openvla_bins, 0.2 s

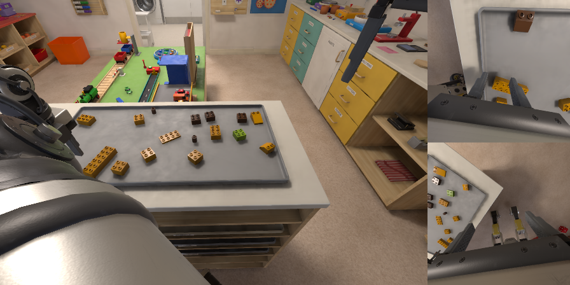R 228 -67 222, 0 70 72, 76 46 -45, 110. L -362 44 470, 0 70 71, 19 -70 69, 47. Base. Head 40 46. Camera 430, 0 -70 -72

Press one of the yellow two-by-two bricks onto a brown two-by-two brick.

128 128 128 128 128 128 255 166 126 131 128 133 133 110 128 128 128 128 128
